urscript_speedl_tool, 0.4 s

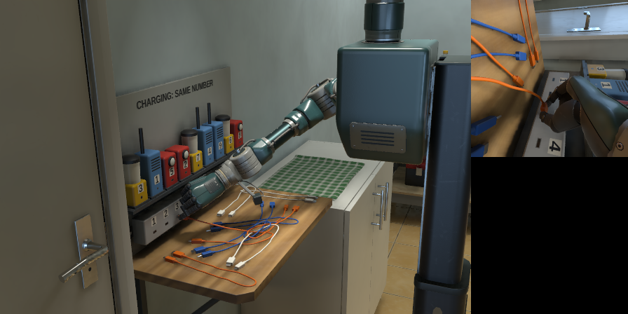R -160 558 1299, -70 66 27, -44 -10 -89, 3, tips 19 34 124, 18 60 125, 7 45 63, -10 43 56, -22 42 51. Base. Camera 625, -1 29 96, 100 3 0

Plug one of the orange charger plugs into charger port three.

speedl(in_tool([-0.011, -0.004, 0.007, 0.00, 0.00, 0.00]), a=5)
rq_move(255)
set_thumb([0.000, 0.000, 0.000])
set_index([0.000, 0.005, 0.002])
set_middle([0.000, 0.000, 0.000])
set_ring([0.000, 0.000, 0.000])
set_little([0.000, 0.000, 0.000])
set_base([0.000, 0.000, 0.000])
